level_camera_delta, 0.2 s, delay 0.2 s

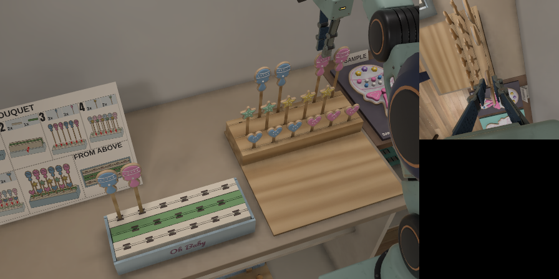R 283 826 1031, 1 100 1, -32 0 95, 20. Base. Camera 1095, -3 76 65, 100 3 0

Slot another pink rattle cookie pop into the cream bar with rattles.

R500535499500500500493 B500500500
